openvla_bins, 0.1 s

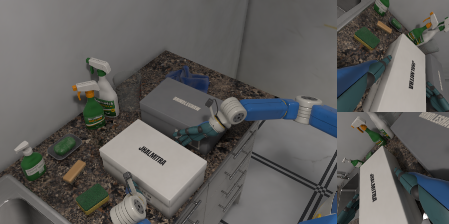R 46 133 1224, -61 68 -41, -43 15 89, 27, tips 55 104 74, 26 141 100, 4 151 105. L -50 212 1140, 64 -35 68, 61 -29 -73, 27, tips 56 -104 74, 26 -140 102, 4 -153 102. Base. Camera 1972, 0 -73 -69

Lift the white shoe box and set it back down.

126 130 126 128 128 128 73 128 128 128 128 128 128 128 128 128 131 126 130 128 128 128 74 128 128 128 128 128 128 128 128 128 128 128 128
